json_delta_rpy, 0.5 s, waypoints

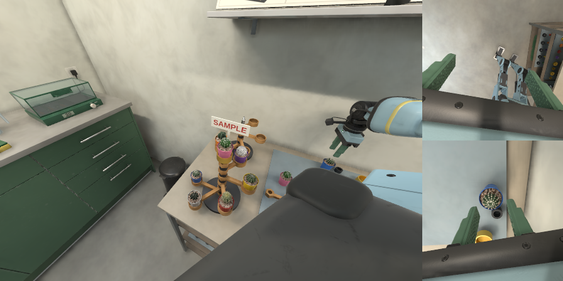R 243 -789 130, 0 1 -100, 64 -76 -1, 44. L 334 396 420, 0 0 -100, 26 -97 0, 110. Base. Head -32 40. Camera 149 -45 591, 65 -41 -64, -53 -85 0

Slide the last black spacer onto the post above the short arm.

{"right": {"position": {"x": -55.5, "y": -41.2, "z": -19.6}, "rotation": {"roll": -0.3, "pitch": -0.1, "yaw": -10.3}}, "base": {"forward": 0.1, "left": -0.1, "turn_left": 0.0}, "head": {"pan": 0.2, "tilt": -0.1}}
